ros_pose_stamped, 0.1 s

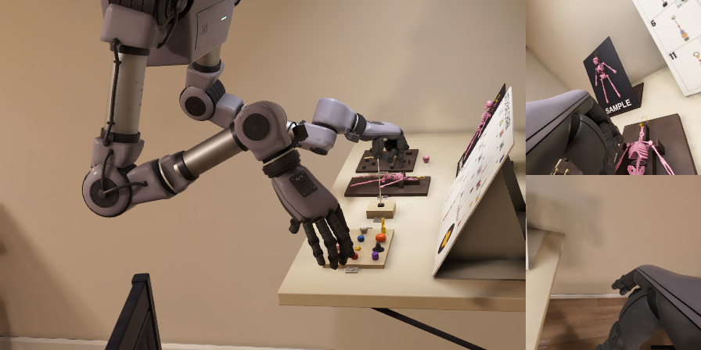R 326 -305 162, -8 23 -97, 84 -50 -19, 96, tips 15 -12 123, 26 105 124, 5 106 125, -16 106 122, -40 102 103. L 377 409 57, 29 17 -94, -82 -46 -34, 0, tips 21 -45 80, 20 -47 125, 5 -43 75, -11 -40 66, -27 -38 59. Base. Camera 628 -1578 724, -28 91 -32, 96 26 -11
right_pose: {position: {x: 0.3262, y: -0.3050, z: 0.1622}, orientation: {x: -0.867, y: -0.483, z: -0.019, w: 0.121}}
right_gripper: {position: 0.0960}
right_thumb: {thumb_x: 0.0150, thumb_y: -0.0121, thumb_z: 0.1231}
right_index: {index_x: 0.0259, index_y: 0.1055, index_z: 0.1244}
right_middle: {middle_x: 0.0050, middle_y: 0.1064, middle_z: 0.1253}
right_ring: {ring_x: -0.0161, ring_y: 0.1062, ring_z: 0.1217}
right_little: {little_x: -0.0397, little_y: 0.1020, little_z: 0.1032}
left_pose: {position: {x: 0.3768, y: 0.4092, z: 0.0571}, orientation: {x: -0.852, y: 0.495, z: -0.085, w: 0.149}}
left_gripper: {position: 0.0000}
left_thumb: {thumb_x: 0.0212, thumb_y: -0.0446, thumb_z: 0.0803}
left_index: {index_x: 0.0204, index_y: -0.0472, index_z: 0.1246}
left_middle: {middle_x: 0.0050, middle_y: -0.0435, middle_z: 0.0747}
left_ring: {ring_x: -0.0113, ring_y: -0.0403, ring_z: 0.0660}
left_little: {little_x: -0.0270, little_y: -0.0376, little_z: 0.0593}
base: {forward: 0.0000, left: 0.0000, turn_left: 0.000}

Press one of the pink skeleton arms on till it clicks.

right_thumb: {thumb_x: 0.0150, thumb_y: -0.0120, thumb_z: 0.1231}
right_index: {index_x: 0.0259, index_y: 0.1054, index_z: 0.1244}
right_ring: {ring_x: -0.0161, ring_y: 0.1062, ring_z: 0.1218}
left_pose: {position: {x: 0.3804, y: 0.4085, z: 0.0554}, orientation: {x: -0.851, y: 0.496, z: -0.086, w: 0.149}}
left_index: {index_x: 0.0208, index_y: -0.0474, index_z: 0.1247}
left_middle: {middle_x: 0.0050, middle_y: -0.0432, middle_z: 0.0744}
left_ring: {ring_x: -0.0112, ring_y: -0.0403, ring_z: 0.0659}
base: {forward: 0.0000, left: 0.0001, turn_left: 0.000}
